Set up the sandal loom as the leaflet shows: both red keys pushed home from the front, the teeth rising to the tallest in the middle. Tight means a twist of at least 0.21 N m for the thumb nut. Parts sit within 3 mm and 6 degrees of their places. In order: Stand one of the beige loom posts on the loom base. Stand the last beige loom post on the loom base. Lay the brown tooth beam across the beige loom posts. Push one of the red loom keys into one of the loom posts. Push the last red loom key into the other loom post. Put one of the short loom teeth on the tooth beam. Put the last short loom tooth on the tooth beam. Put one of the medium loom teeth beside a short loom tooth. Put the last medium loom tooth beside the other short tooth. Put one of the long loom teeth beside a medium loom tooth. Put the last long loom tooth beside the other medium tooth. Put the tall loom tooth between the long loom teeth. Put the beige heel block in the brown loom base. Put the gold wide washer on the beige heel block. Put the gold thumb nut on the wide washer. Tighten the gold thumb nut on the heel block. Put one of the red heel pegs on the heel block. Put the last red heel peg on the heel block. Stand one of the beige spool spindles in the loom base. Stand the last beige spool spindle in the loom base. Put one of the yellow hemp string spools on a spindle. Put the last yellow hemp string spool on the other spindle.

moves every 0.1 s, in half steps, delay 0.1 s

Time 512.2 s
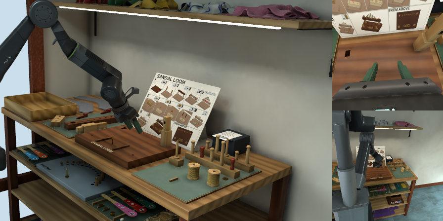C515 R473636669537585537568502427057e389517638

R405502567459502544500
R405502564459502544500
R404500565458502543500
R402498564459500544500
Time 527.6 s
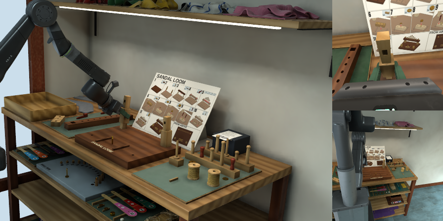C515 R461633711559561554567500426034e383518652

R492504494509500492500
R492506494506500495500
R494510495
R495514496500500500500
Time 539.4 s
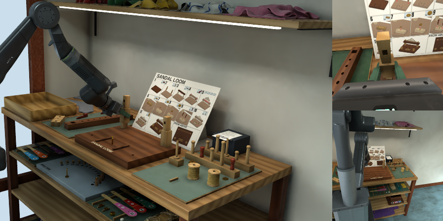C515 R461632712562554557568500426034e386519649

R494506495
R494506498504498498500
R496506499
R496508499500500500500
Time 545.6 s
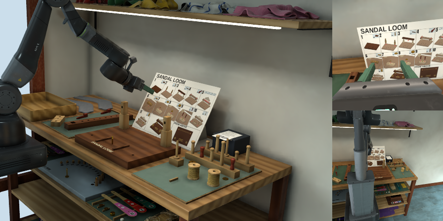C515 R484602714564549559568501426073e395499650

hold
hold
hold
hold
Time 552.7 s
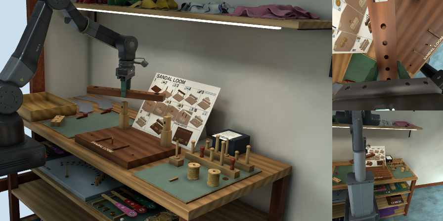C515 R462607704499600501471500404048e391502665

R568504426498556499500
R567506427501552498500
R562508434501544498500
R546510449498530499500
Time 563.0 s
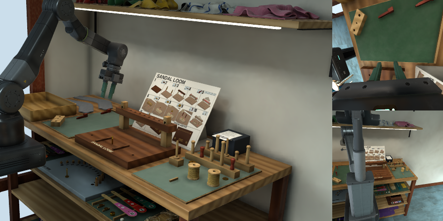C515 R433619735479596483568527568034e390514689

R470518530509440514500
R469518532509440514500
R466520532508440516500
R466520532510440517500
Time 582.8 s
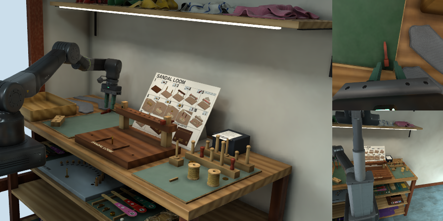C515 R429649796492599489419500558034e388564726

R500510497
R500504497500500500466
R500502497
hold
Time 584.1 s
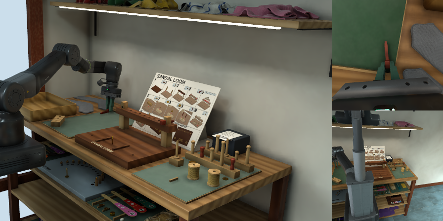C515 R429652796492599489419500558013e388567727

hold
hold
hold
R500482493500506500500
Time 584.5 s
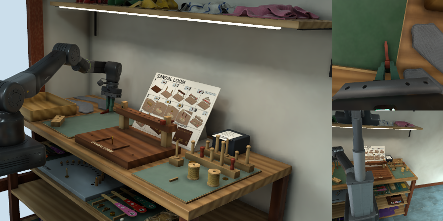C515 R429652796492599489419500558013e388566726

R502466484501512498500
R506456459501528496500
R506460435499546494500
R507464423500556493500
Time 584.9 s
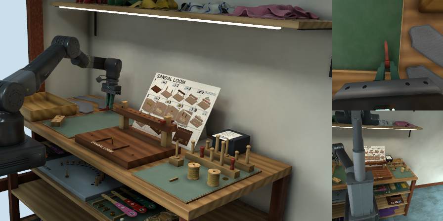C515 R430646790492599490429501570013e388557723

R507470423500560493500
R508474426499562494500
R510476430499562494500
R507476433499562494500
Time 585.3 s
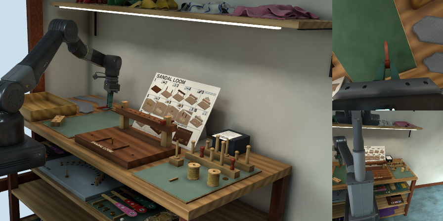C515 R432640774493600494467503594013e388538713

R508476436501562496500
R507478438501562496500
R507480440501562496500
R507480440501562496500
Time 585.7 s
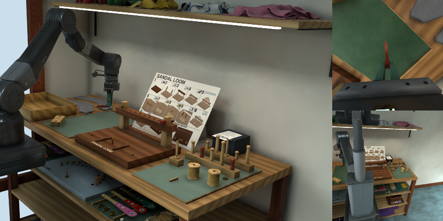C515 R434635761495600497512503599013e388526704

R507480440501562496500
R506480442502562497500
R506480442502562497500
R508480443502562497500
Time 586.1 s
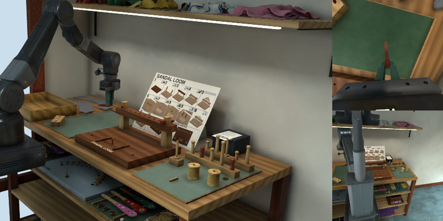C515 R436631749497600501556501583013e388518695

R506480445502562497500
R506480442502562497500
R506480442504562498500
R507480440504562498500
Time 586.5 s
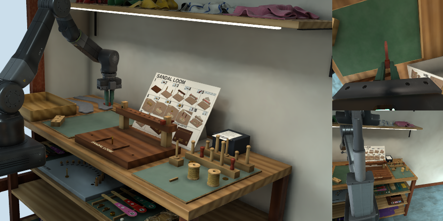C515 R437628737501600504587498549013e386510686

R507480440503562500500
R507480440504562501500
R508478439506562499500
R506478435506562499500
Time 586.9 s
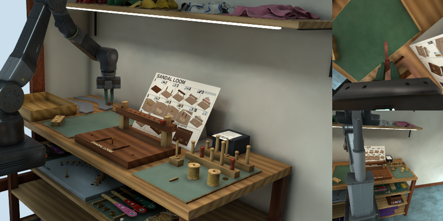C515 R439624725503600506600497504013e385504677

R507478433506562499500
R507478430506562499500
R508478426507562500500
R509484422506560502500
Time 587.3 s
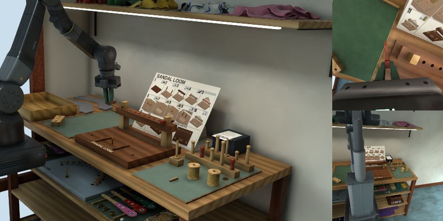C515 R441618708508599509589497454013e381497664

R509490422506556502500
R507502438504542501500
R502510457503528500500
R502516477
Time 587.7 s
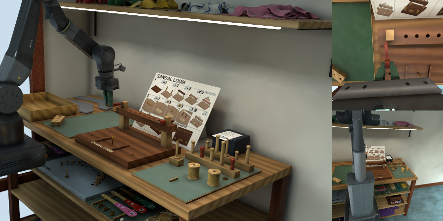C515 R443619695510599510569501428013e380495657

R500516490500504500500
R500510497
hold
hold
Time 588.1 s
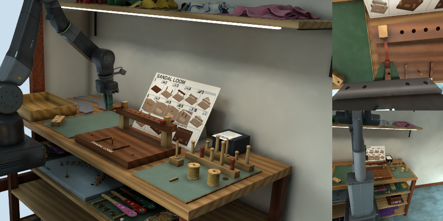C515 R443621694510599510568501427013e381496658

hold
hold
hold
R497500500
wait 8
R499500502
R499500504500500497500
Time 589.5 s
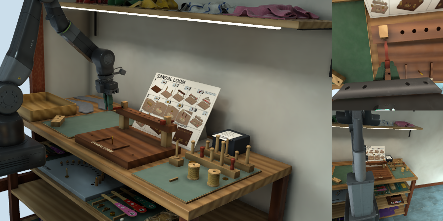C515 R443621694510599510568501427013e381496658

R501500506
R504500505501500498500
R506500505
R508498506
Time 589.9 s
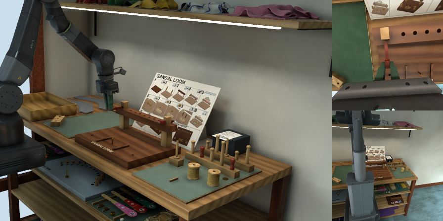C515 R444621695511599510568500427013e382496659

R507498508
R507500508
R507500508
R508498506
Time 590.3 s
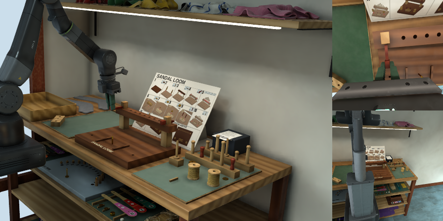C515 R446621697511599510568500427013e383497660

R506498505
R505498506
R507498508
R507498508
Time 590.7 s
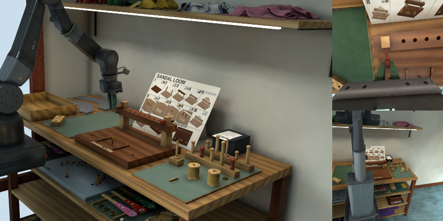C515 R447621699511599510568500427013e384497661

R507498508
R506498505
R508498506
R507498508
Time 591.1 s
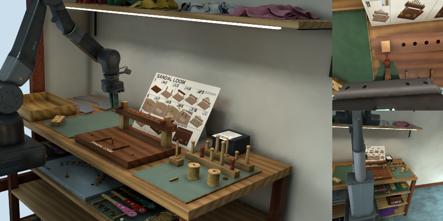C515 R449621700511599510568500427013e385498662

R507498508
R505498506
R508498506
R508498506
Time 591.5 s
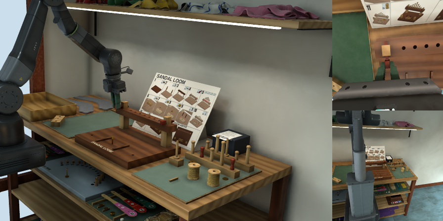C515 R451621702511599510568500427013e386499663

R507498508
R505498506
R505498506
R508498506
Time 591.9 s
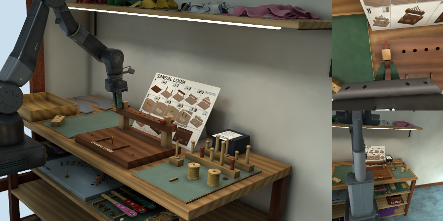C515 R453621704511599510568500427013e388500664

R508498506
R507498508
R505498506501500498500
R508498509
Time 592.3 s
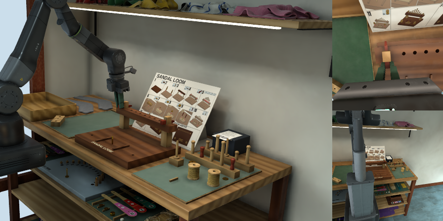C515 R454621705510599509568500427013e389501665

R508500509
R500500500501500498500
hold
hold
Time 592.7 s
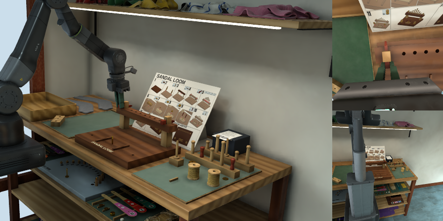C515 R454621705510599509568500427013e389501666

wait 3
R498500499504500498500
R497500498505498496500
R497500498
R497500498502498497515
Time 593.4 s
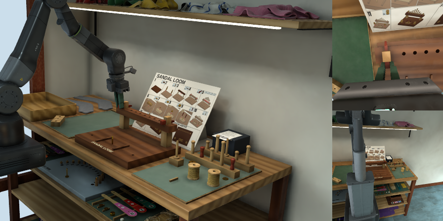C515 R454621705511599510568500427013e389500665

hold
R497498500501500498500
hold
R498500499
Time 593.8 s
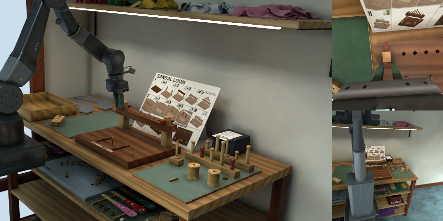C515 R454621705512599511568500427028e388500665

hold
R497496498
R495482496
R495466496
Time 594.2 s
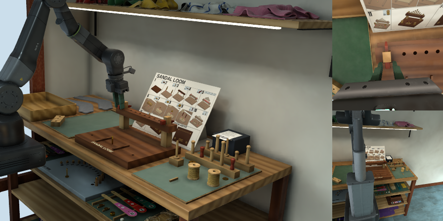C515 R454621705512599511569500427028e388500664

R495450494
R495442494
R494450495
R495464496500500500503
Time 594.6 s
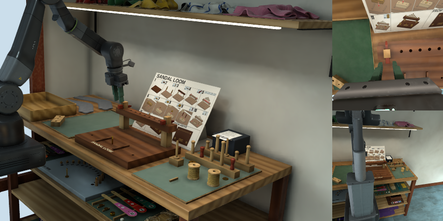C515 R453612704512599512569500427028e383497660

R498474499
R498480499
R498488499
hold
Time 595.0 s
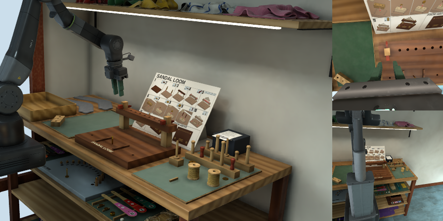C515 R452606704512599512569500427031e380495657

R498498499
hold
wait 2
B500498500
B500492500
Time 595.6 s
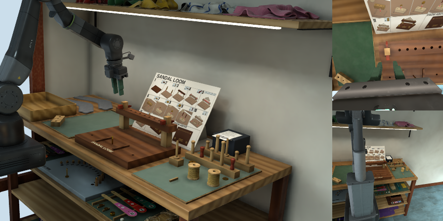C515 R452605704512599512569500427031e380495657

B500483500
B500473500
B500465500
B501457500
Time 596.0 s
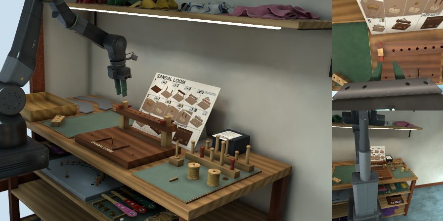C515 R458605698512599511569500427031e385495652

B501450500
B501444500
B500439500
B500434500
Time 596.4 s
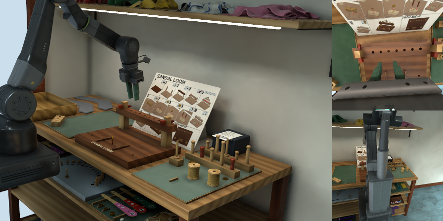C515 R473605681512599511569500427031e399495637

B501431500
B501430500
B501429500
B501430500
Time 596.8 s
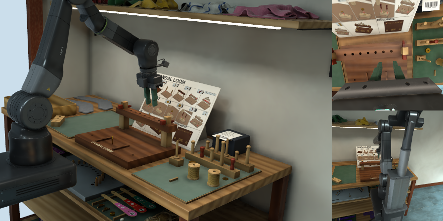C515 R494605660512599512569500427031e419495616

B501432500
B500435500
B500439500
B501445500
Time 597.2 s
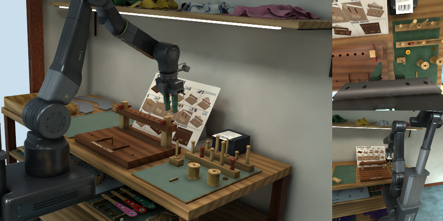C515 R514605639512599512569500427031e439495595

B501451500
B500459500
B500467500
B500475500
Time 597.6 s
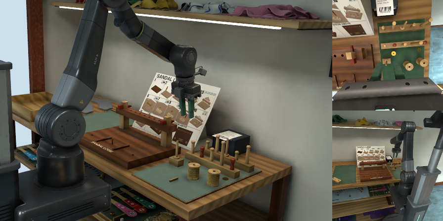C515 R528605623512599512569500427031e456495577

B500483500
hold
hold
hold
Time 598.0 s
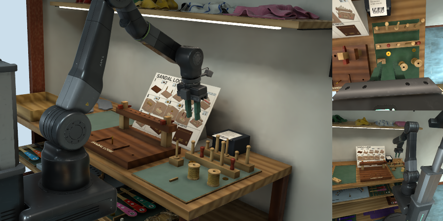C515 R531605620512599512569500427031e459495573

hold
hold
hold
hold
R509510514
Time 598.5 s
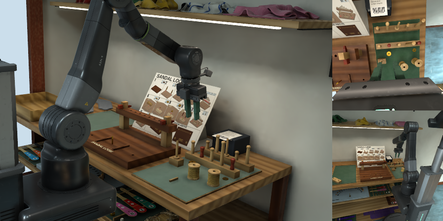C515 R531605620512599512569500427031e459495574

R520522533501500498500
R534538555502500497500
R541546568504502495500
R547550575506502495500
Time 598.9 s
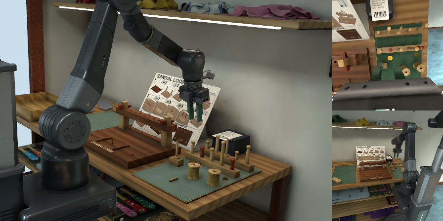C515 R535610627513598512569500427031e464498579

R548550576506500495500
R548550573505500494500
R543550567505500494500
R532544551
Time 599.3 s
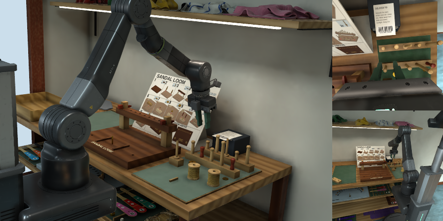C515 R546621643516597515568500427031e474509593

R521534536504502498500
R513524520
R506518509502500497500
hold
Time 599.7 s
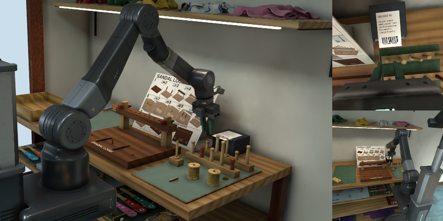C515 R551629652518597517567501426031e479516600

R500502500
R500498500500500500500
hold
hold
